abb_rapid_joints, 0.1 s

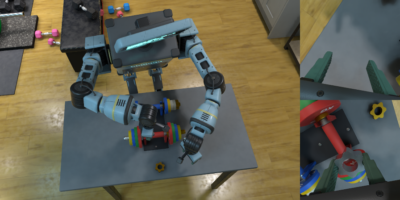R joints 143 18 -102 86 -69 87 -5, 532 -60 995, 0 -1 -100, 94 -34 0, 45. L joints 128 12 -109 55 -75 81 -29, 654 122 877, 1 1 -100, -94 -35 -1, 66. Torso joints 361. Base. Camera 990 -122 2151, -48 8 -87, 20 98 -2
T_ROB_R: MoveAbsJ [142.7,17.7,-102.3,85.5,-68.7,87.1,-5.2], vmax, fine, tool0;
T_ROB_R: g_MoveTo 44.9;
T_ROB_L: MoveAbsJ [128.2,12.2,-108.8,55.2,-74.6,80.8,-29.1], vmax, fine, tool0;
T_ROB_L: g_MoveTo 66.0;
Set_torso [360.7];
Set_base [0.0,0.0,0.0];

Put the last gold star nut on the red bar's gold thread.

T_ROB_R: MoveAbsJ [142.8,17.5,-102.2,85.5,-68.6,87.3,-5.1], vmax, fine, tool0;
T_ROB_R: g_MoveTo 35.0;
T_ROB_L: MoveAbsJ [128.3,12.6,-108.8,55.8,-74.7,80.6,-28.9], vmax, fine, tool0;
Set_base [1.2,-23.8,-5.8];
